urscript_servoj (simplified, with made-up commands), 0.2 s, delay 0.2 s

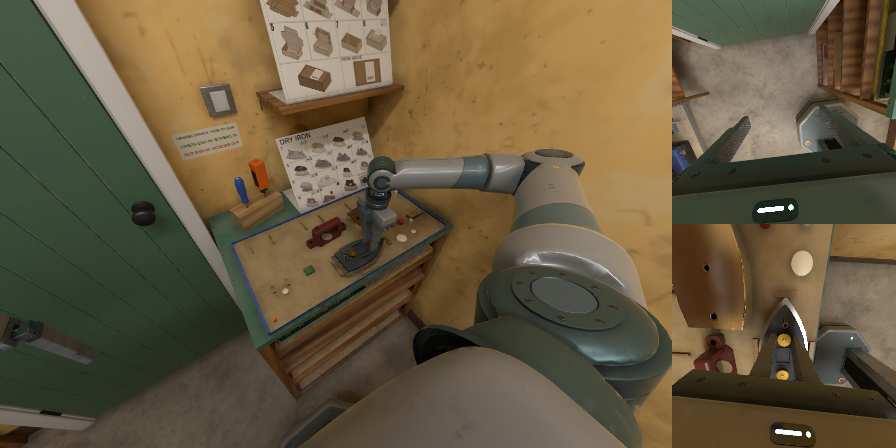R joints 69 74 -80 123 80 -84 -35, 458 -412 60, 0 0 -100, -99 11 0, 28. L joints 74 63 -71 122 87 -98 57, 496 344 143, 0 0 -100, 0 -100 0, 128. Torso joints 732. Base. Head -34 44. Camera 122 -46 621, 59 -40 -70, -56 -83 0
right: servoj([1.2071, 1.2940, -1.4045, 2.1428, 1.3902, -1.4658, -0.6093])
right: rq_move(198)
left: servoj([1.2983, 1.1034, -1.2392, 2.1279, 1.5126, -1.7078, 1.0007])
left: rq_move(0)
set_torso([0.732])
set_base([0.000, 0.000, 0.0000])
set_head([-0.5971, 0.7737])

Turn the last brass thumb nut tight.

right: servoj([1.2408, 1.3052, -1.4498, 2.1533, 1.3882, -1.4499, -1.6453])
left: servoj([1.2967, 1.1032, -1.2400, 2.1279, 1.5109, -1.7064, 1.0006])
set_torso([0.733])
set_base([0.000, 0.000, 0.0001])
